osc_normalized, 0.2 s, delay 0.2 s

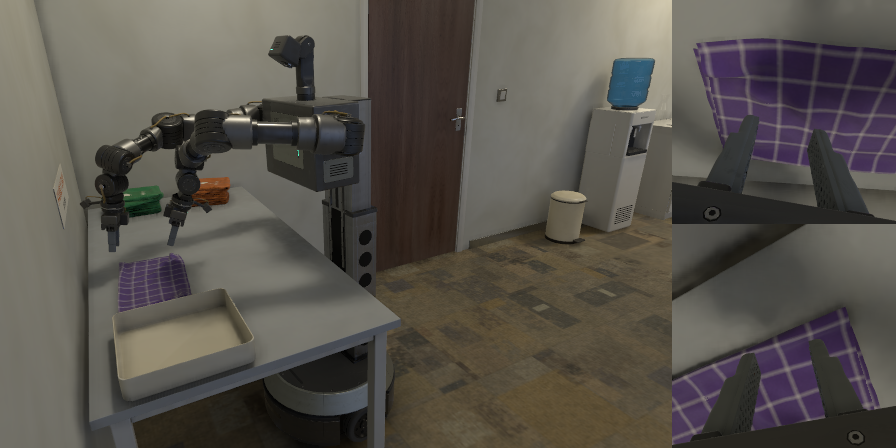R 696 -178 882, 14 -5 -99, -36 -93 0, 39. L 528 -114 882, 35 -13 -93, 35 94 0, 40. Base. Camera 841 1345 1454, -52 -78 -36, -83 56 -2

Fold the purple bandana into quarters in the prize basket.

[0.002, 0.007, 0.005, 0.000, 0.000, 0.000, 0.28, 0.003, 0.002, 0.002, 0.000, 0.000, 0.000, 0.28, 0.000, 0.000, 0.129]
